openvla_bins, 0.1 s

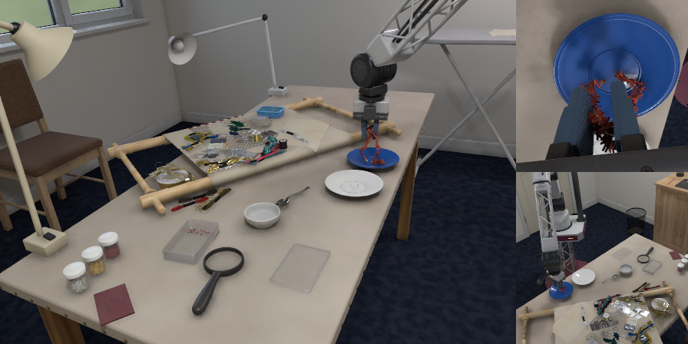R 327 -113 1203, 7 89 44, 94 9 -32, 19. Camera 540, -7 -89 -44

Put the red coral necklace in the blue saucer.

130 135 133 128 128 128 0
